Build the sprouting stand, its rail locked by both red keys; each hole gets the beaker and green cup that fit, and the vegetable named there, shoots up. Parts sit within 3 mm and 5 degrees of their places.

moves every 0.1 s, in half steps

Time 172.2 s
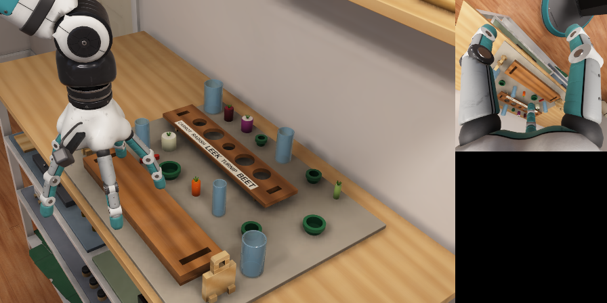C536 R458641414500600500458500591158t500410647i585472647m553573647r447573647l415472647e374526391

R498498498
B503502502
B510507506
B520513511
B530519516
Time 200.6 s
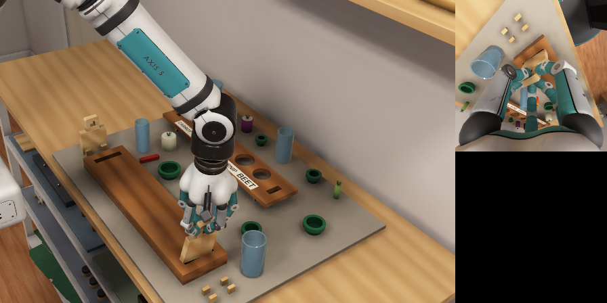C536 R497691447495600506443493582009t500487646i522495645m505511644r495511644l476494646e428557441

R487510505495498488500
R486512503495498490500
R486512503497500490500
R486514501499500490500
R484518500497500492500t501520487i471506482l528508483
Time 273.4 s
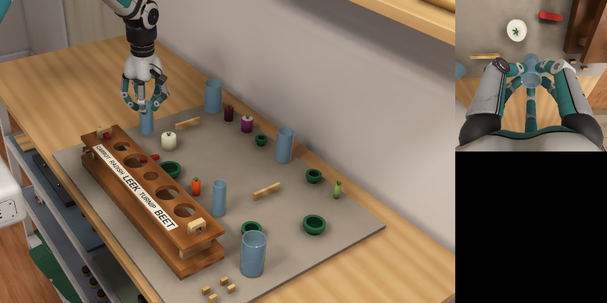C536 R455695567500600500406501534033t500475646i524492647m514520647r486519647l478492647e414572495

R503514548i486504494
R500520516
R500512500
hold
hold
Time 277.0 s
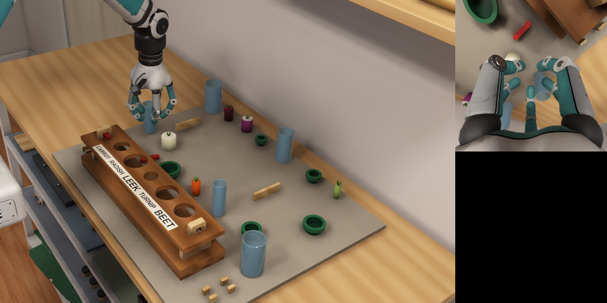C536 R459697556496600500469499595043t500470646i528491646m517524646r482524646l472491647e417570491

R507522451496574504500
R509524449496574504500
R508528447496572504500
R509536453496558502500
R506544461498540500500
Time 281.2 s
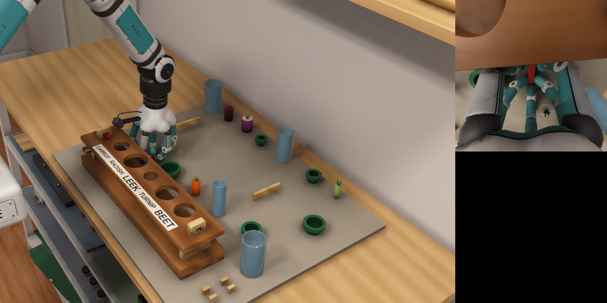C536 R462718541495600497538504592028t500470647i528491646m508511647r486518647l487496648e425576492

Rm495493497l509503496
Rm493491495l510504495
hold
Rm493493495
R500496498
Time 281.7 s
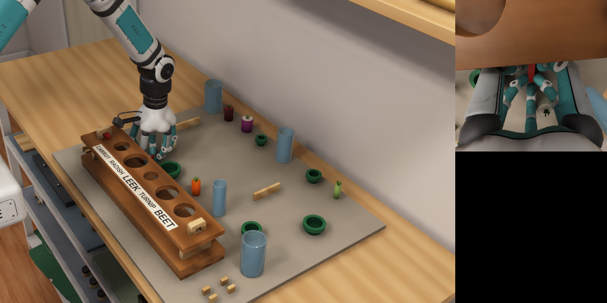C536 R462718541495600497538504592027t500470647i528491646m508509648r486518647l489495648e425576492

R500482496l509506495
R500462496
R499432494
R503408488500502500500
R516404458500510500500
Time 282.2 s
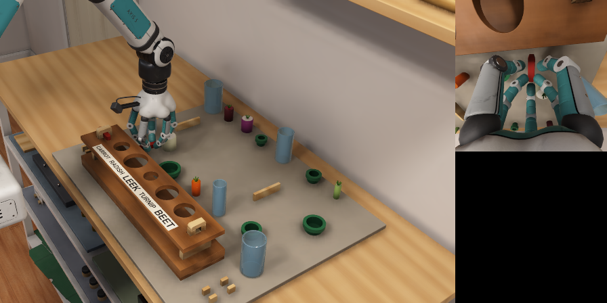C536 R462704540495600498539504592027t500470647i528491646m508508648r486518647l489495648e420568486

R528420425498520498500
R538448401498530498500
R542472389498538498500
R546484384498544496500
R546484384495546494500
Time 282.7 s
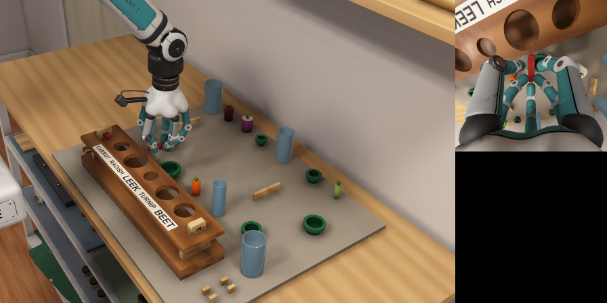C536 R473691514496600498565504576027t500470647i528491646m508508648r486518647l489495648e418558469

R544484383495550494500
R544484383497552494500
R546484382497552494500
R544484383498552496500
R544484385497552494500
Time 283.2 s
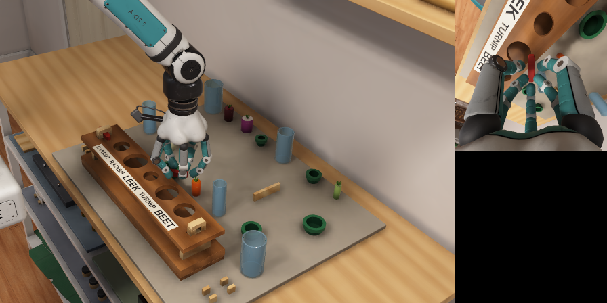C536 R486687482499600497593502537027t500470647i528491646m508508648r486518647l489495648e419554455

R544484385497550494500
R544484385499548494500
R544484385499546494500
R544486385500542496500
R542494389500538496500
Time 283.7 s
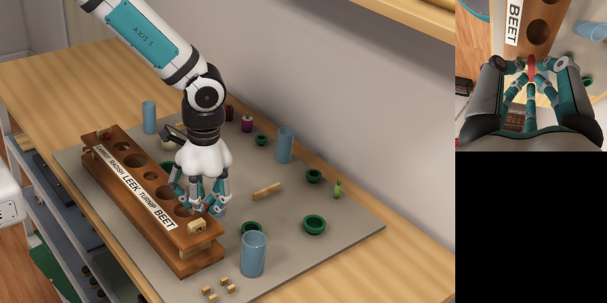C536 R498683451502600497600498492027t500470647i528491646m508508648r486518647l489495648e421553444

R535518412498526496500
R524542441498516498500
R511544471
R503532490
R498514498500500498500
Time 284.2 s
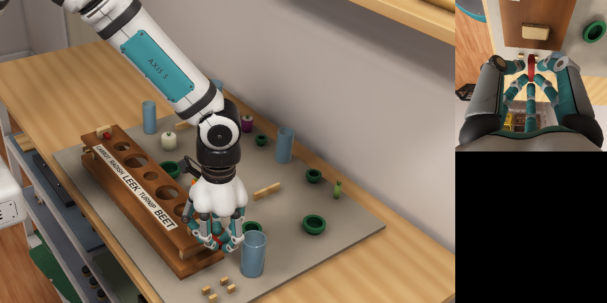C536 R504692436503600496598496478027t500470647i528491646m508508648r486518647l489495648e430558439

hold
hold
hold
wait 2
R496500500
hold
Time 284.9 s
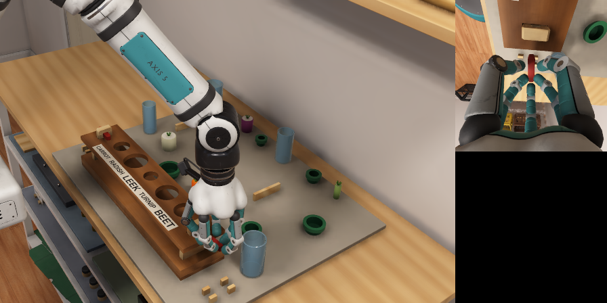C536 R504692437503600496597496478027t500470647i528491646m508508648r486518647l489495648e430558439

R498498500
hold
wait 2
Rt500486500i508497500
hold
Rt500485500i508497500
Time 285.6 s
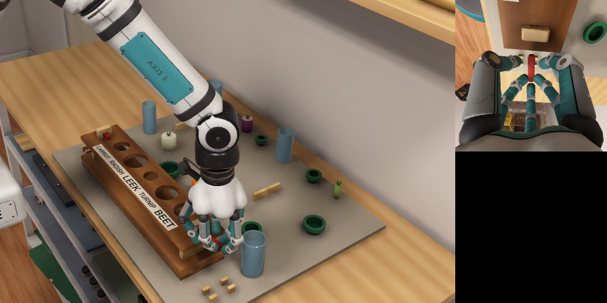C536 R504692437503600496597496478035t500458647i534489646m508508648r486518647l489495648e430558439

Rt500491500i509497500
Ri510497500
Ri509497500
hold
hold
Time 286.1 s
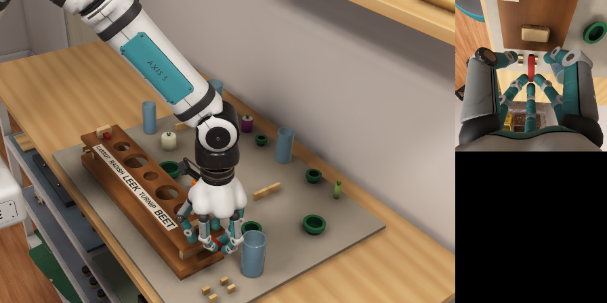C536 R504692437503600496597496478040t500451647i546485647m508508648r486518647l489495648e430558439

hold
R494500505500502500500
R489502511502506500500
R487504513504506500500
R487504513502506500500
R487504513
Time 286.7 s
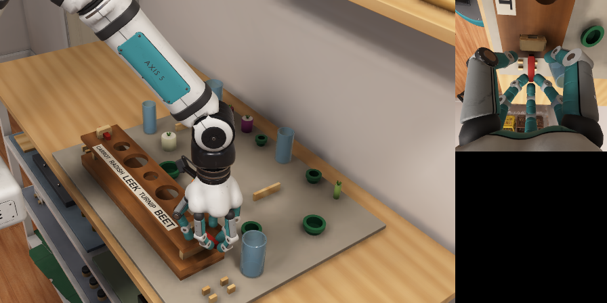C536 R502693440503600497596496474040t500451647i546485647m508508648r486518647l489495648e429558440

R489504511
R491502511
R489500511502500500500
R489498511
R489498509
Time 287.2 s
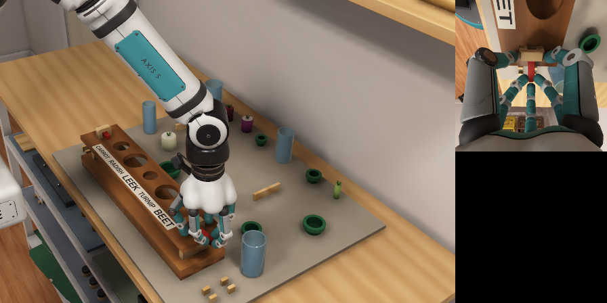C536 R500694443503600498596496473040t500451647i546485647m508509648r486518647l489496648e428557441

R489498511
R487500511
R489502509504500504500
R491504507509500507500
R493504507511500507500
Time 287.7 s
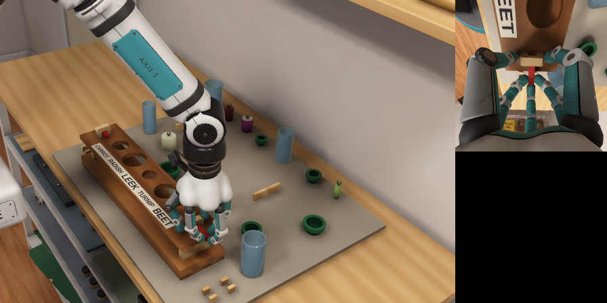C536 R497695446501600501596500473041t500451647i546485647m508510648r486519647l489496648e428557441

R493502509511500505500
R491500509507500505500r503497499
R491500509504500504500r505494497
R493500507r507491496
Rr509489494
